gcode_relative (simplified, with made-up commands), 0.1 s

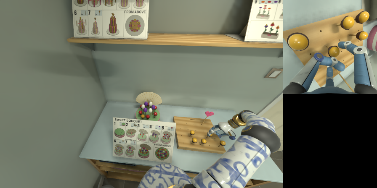R 472 -313 904, -9 49 -87, 71 64 29, 48, tips 0 28 103, 29 17 147, -30 17 147. Base. Camera 25 161 1628, 76 10 -64, 12 -99 0

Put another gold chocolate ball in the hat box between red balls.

G91 G1 X-0.1 Y0.0 Z-0.6 A0.0 B0.5 C0.0 S48.1
